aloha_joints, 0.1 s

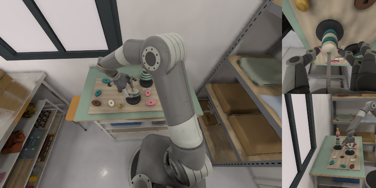R joints -34 38 24 95 -61 87 34, 454 331 117, 10 -44 -89, 97 23 0, 59, tips 0 -42 175, 30 98 174, 0 40 178, -30 98 174. Torso joints 751. Base. Camera 10 171 768, 55 11 -83, 19 -98 0
[-0.588, 0.657, 0.412, 1.658, -1.066, 1.526, 0.586, 0.38, 0.000, -0.042, 0.175, 0.030, 0.098, 0.174, 0.000, 0.040, 0.178, -0.030, 0.098, 0.174, 0.751, 0.000, 0.000, 0.000]

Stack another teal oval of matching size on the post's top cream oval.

[-0.601, 0.660, 0.411, 1.638, -1.068, 1.547, 0.577, 0.40, 0.000, -0.043, 0.175, 0.030, 0.119, 0.162, 0.000, 0.040, 0.178, -0.030, 0.117, 0.164, 0.751, 0.000, 0.000, 0.000]
